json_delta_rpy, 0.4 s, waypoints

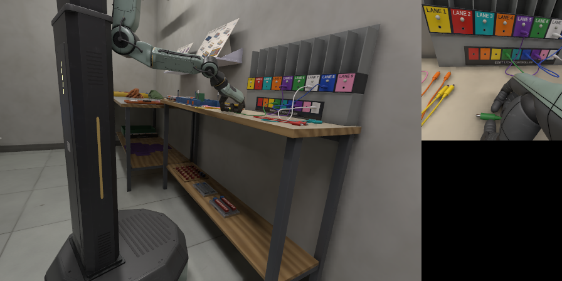R 473 -167 848, 33 37 -87, 75 -67 0, 8, tips 23 37 128, 24 75 131, 7 53 89, -13 49 80. Base. Camera -310 -827 934, 69 69 -23, 72 -69 7

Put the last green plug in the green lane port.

{"arm": {"position": {"x": 0.1, "y": 0.7, "z": -1.2}, "grip": 0.00, "thumb": {"thumb_x": -1.3, "thumb_y": 3.9, "thumb_z": -0.2}, "index": {"index_x": 1.2, "index_y": -7.9, "index_z": 0.1}, "middle": {"middle_x": -0.1, "middle_y": 0.0, "middle_z": 0.2}, "ring": {"ring_x": 0.0, "ring_y": 0.1, "ring_z": 0.3}}, "base": {"forward": 0.2, "left": 0.0, "turn_left": 0.0}}
